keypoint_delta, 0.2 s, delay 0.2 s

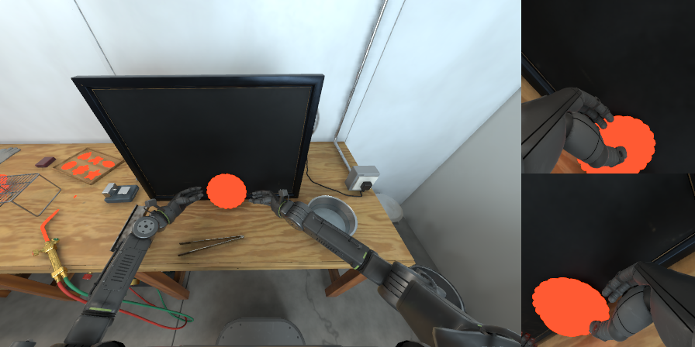R -27 550 404, -97 20 17, 24 43 87, 35, tips 12 15 105, 18 63 105, 4 62 105, -11 63 102, -23 64 91. L -231 519 403, 90 -1 43, 40 -38 -84, 35, tips 13 -16 104, 18 -63 105, 3 -63 105, -10 -63 102, -23 -64 92. Base. Head 0 46. Camera 1430, 0 72 70, 100 0 0

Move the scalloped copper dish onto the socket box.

R497512509502493519500485505t500503500i500497500m499498500r500499500l500498500 L499513515495504511502497494t500497500i500502501m500502500r500501500l500501500 B500500500 E499500
